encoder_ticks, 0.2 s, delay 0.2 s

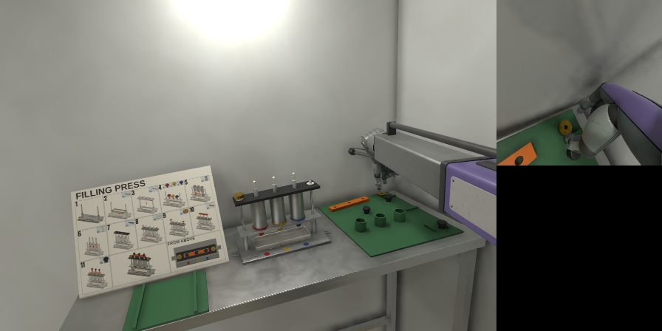R joints 13 88 317 -27 -62 50, 904 -256 921, 0 0 -100, 58 -82 0, 22, tips 15 19 122, 15 76 123, 6 37 87, -9 32 78, -18 32 71. Torso joints 650. Base. Camera 8 356 1366, 95 -12 -29, -16 -98 -14
2192,3050,317,1738,1345,2612,22,15,19,122,15,76,123,6,37,87,-9,32,78,-18,32,71,650,0,0,2048

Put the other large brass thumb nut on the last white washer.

2192,3042,318,1736,1351,2617,22,15,19,122,15,75,123,5,36,87,-9,32,78,-18,32,71,650,0,0,2048
